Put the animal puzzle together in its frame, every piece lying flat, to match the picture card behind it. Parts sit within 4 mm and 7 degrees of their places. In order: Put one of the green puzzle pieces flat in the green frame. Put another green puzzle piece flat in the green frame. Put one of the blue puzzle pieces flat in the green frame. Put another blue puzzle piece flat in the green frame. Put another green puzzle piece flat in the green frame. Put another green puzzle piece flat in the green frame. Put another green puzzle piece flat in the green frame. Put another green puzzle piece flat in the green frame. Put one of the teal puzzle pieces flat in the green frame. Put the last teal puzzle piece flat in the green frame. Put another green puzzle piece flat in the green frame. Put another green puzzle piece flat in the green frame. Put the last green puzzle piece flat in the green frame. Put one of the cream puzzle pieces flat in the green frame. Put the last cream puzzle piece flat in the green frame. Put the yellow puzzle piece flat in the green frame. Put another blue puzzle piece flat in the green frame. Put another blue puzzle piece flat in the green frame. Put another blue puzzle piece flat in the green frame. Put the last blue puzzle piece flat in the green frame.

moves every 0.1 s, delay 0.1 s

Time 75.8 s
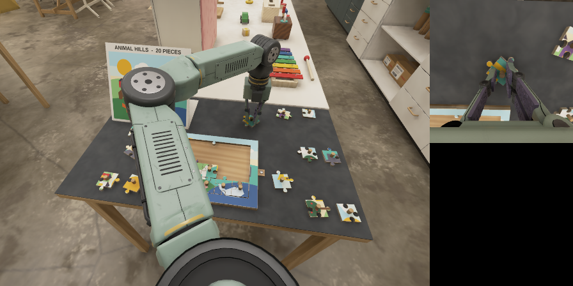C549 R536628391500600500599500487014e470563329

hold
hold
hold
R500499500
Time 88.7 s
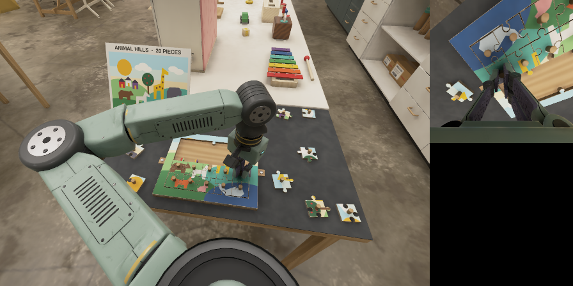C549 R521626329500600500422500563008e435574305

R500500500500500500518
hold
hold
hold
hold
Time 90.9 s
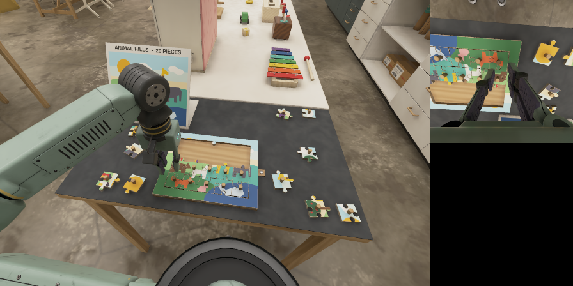C549 R464616328501600500400501501026e414570252

R441501499500481501500
R440501499500480501500
R443502499500481501500
R449504499500483501500
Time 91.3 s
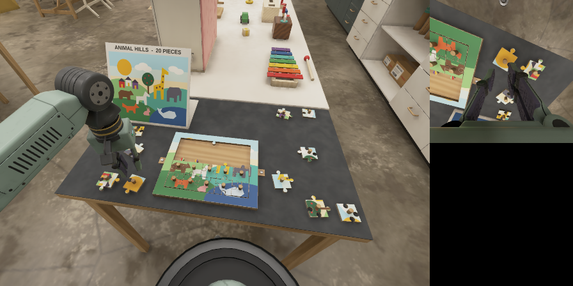C549 R437616328501600500404501471026e414571241

R461506499500487501500
R475506499500492501500
R488504500500496501500
R497502501
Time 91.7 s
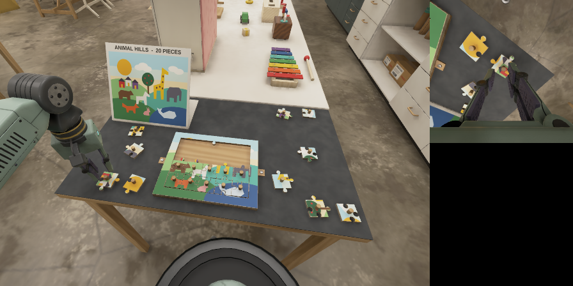C549 R423618327501600500410501456026e414572238

R500501501
hold
hold
hold
R501506500
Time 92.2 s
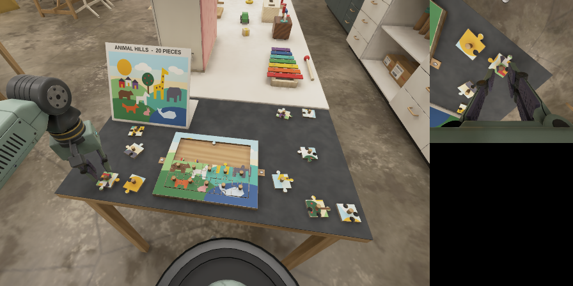C549 R422619327500600500411500455026e414572238

R501512501
R501516501
R501516501
R500513500
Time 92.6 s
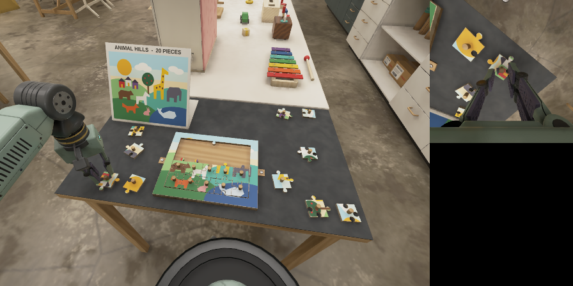C549 R422624328500600500411500455026e414574238

R500508499500500500474
R500504500
hold
hold
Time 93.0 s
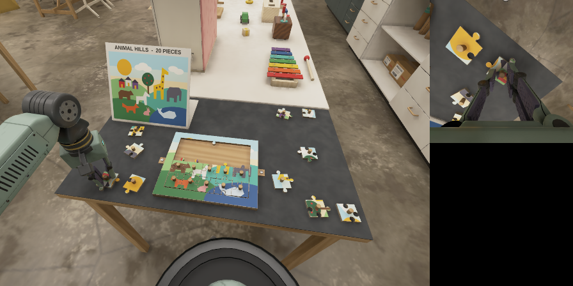C549 R422627327500600500411500455019e414576238

hold
hold
R500499500
R500494500
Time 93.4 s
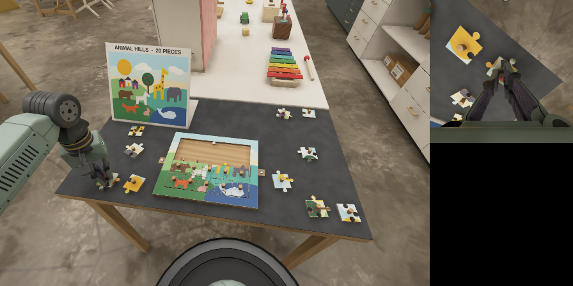C549 R422628328500600500411500455008e414576238

R501488500
R503484501500498500500
R506481502500495500500
R515482506500487500500
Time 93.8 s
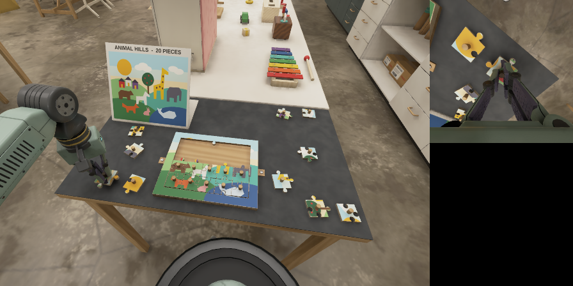C549 R423623328500600500411500454008e414574238

R525485510500478499500
R534491514499471500500
R540495517500465500500
R542498518500463499500
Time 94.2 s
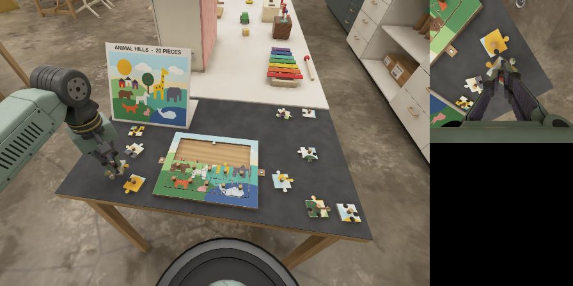C549 R433616332499600500430500429008e414568245

R544499518500462499500
R544500518500462500500
R544501518501461500500
R543501518501462499500
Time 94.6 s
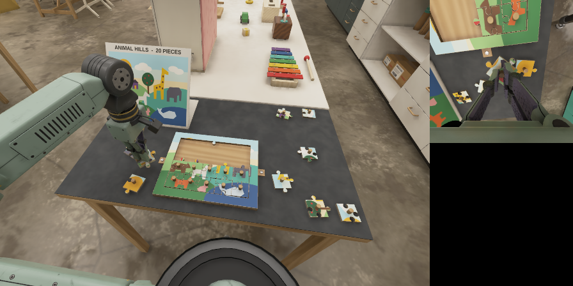C549 R452616340499600499479499402008e415562258

R542502517501463499500
R536504515500468500500
R529507512500475500500
R517509507501484499500
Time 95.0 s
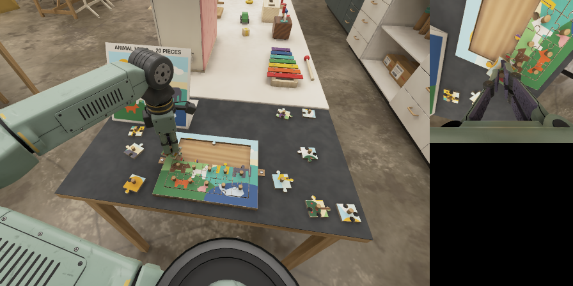C549 R470617347499600500533500406008e420556273

R508511503501492499500
R503511501
R501509501500499500500
R500505500
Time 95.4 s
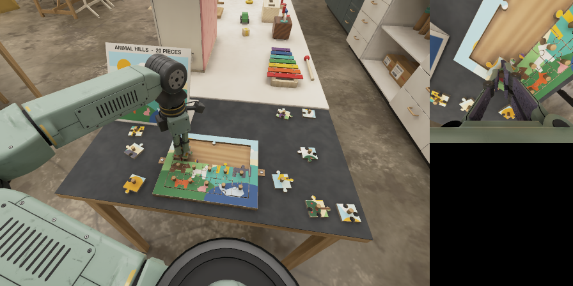C549 R475622349500600500548500412008e421557277

hold
hold
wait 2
R500501500
R500503500
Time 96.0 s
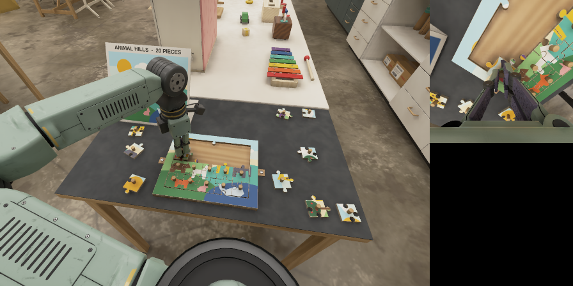C549 R475623349500600500548500412008e421558277

R500504500
R500505500
R500506500
R500506500
